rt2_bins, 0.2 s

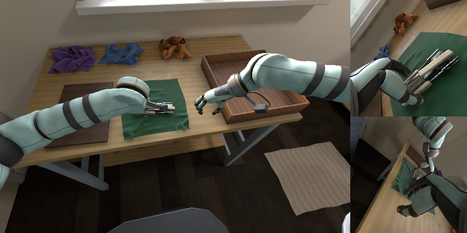R 462 -194 71, 1 3 -100, 26 96 3, 30, tips 12 18 105, 17 60 105, 4 61 105. L 549 4 23, 0 -1 -100, -99 11 0, 60, tips 13 -3 105, 17 -76 105, 3 -76 105. Base. Camera 202 -17 487, 52 -14 -84, -18 -98 5

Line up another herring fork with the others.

0 128 128 128 128 128 128 160 128 128 128 128 128 128 128 128 128 128 128 125 128 128 128 63 128 128 128 128 128 128 128 128 128 128 128 128
